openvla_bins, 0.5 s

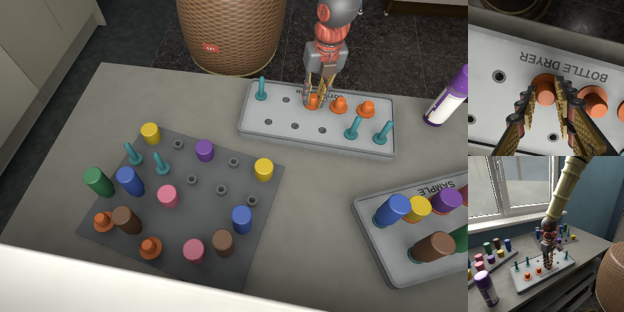R 224 -164 855, 4 51 86, 100 -9 0, 27. Base. Camera 711, -4 -51 -86

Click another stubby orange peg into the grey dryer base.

128 124 120 128 128 128 76 128 128 128
